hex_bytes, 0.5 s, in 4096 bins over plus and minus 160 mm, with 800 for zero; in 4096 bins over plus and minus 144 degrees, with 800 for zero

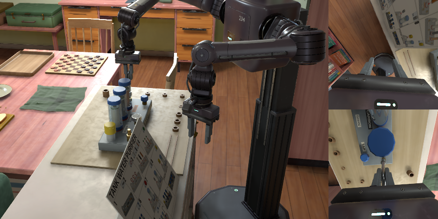R -168 748 1663, 0 100 -1, -99 0 14, 11. L 111 695 1072, -1 100 0, -78 -1 63, 54. Base. Camera 922, 0 49 87, 100 0 0

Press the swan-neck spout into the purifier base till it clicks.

7FC807868800800800FFF80080080080080080082B800800800
